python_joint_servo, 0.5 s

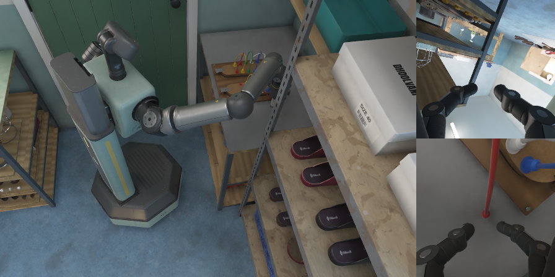R joints 127 44 -128 77 -74 20 99, 651 -401 843, 23 -2 -97, 91 36 21, 29, tips 0 -24 145, 23 101 131, 0 23 147, -23 103 129. L joints 36 28 -136 67 -69 41 -126, -82 305 407, -99 -9 -7, 11 -95 -30, 21, tips 0 20 145, 23 -101 130, 0 -19 147, -23 -102 129. Torso joints 480. Base. Camera -307 -932 2089, 37 39 -84, 76 -64 4
right.servo_j([2.219, 0.761, -2.238, 1.345, -1.284, 0.349, 1.735])
right.gripper.move(0.029)
right.move_thumb(0.000, -0.024, 0.145)
right.move_index(0.023, 0.101, 0.131)
right.move_middle(0.000, 0.023, 0.147)
right.move_ring(-0.023, 0.103, 0.129)
left.servo_j([0.620, 0.482, -2.378, 1.171, -1.210, 0.720, -2.203])
left.gripper.move(0.021)
left.move_thumb(0.000, 0.020, 0.145)
left.move_index(0.023, -0.101, 0.130)
left.move_middle(0.000, -0.019, 0.147)
left.move_ring(-0.023, -0.102, 0.129)
torso.move(0.480)
base.move(0.000, 0.000, 0.000)

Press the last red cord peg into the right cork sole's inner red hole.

right.servo_j([2.208, 0.762, -2.231, 1.362, -1.275, 0.338, 1.746])
right.move_index(0.023, 0.103, 0.128)
right.move_ring(-0.023, 0.102, 0.129)
left.move_index(0.023, -0.103, 0.129)
left.move_middle(0.000, -0.018, 0.147)
